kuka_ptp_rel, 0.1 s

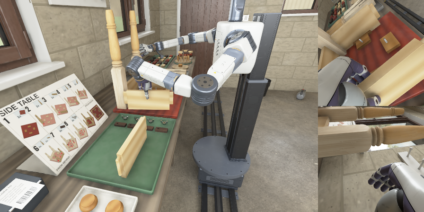R joints 70 66 -79 88 2 21 32, 687 -286 1000, 85 21 -47, 8 85 52, 60, tips 15 9 124, 21 84 126, 4 84 126, -13 85 121, -27 87 109. L joints 55 49 -48 88 101 -87 -64, 531 236 888, -1 0 -100, 9 100 0, 15, tips 16 -33 124, 21 -63 125, 4 -62 125, -12 -60 121, -28 -61 109. Torso joints 647. Base. Camera 382 1086 1284, 9 -88 -47, -100 -9 -3

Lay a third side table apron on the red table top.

L: PTP_REL {A1 0.59, A2 -1.34, A3 -0.49, A4 -1.26, A5 0.37, A6 -1.55, A7 -1.97}
L: GRIP(0.2)
